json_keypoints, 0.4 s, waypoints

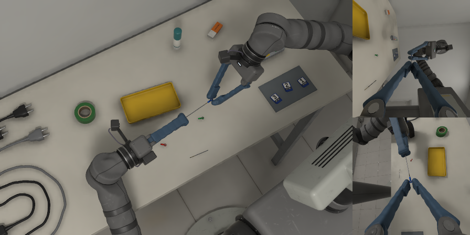R 411 -55 150, 0 59 -81, 100 -6 -4, 6. L 410 60 150, 0 -100 0, -22 -1 98, 0. Camera 38 414 1388, 29 -26 -92, -59 -80 4
{"right": {"points": [410.4, -125.2, 247.5, 397.5, -54.0, 150.9, 423.8, -55.6, 149.8]}, "left": {"points": [409.7, 179.9, 150.3, 407.6, 59.8, 159.5, 412.0, 60.0, 139.9]}}

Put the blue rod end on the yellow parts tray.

{"right": {"points": [410.3, -125.2, 247.5, 400.4, -54.3, 150.7, 420.3, -55.4, 149.9]}, "left": {"points": [409.9, 179.9, 150.5, 400.4, 59.9, 153.0, 419.5, 60.0, 146.8]}}
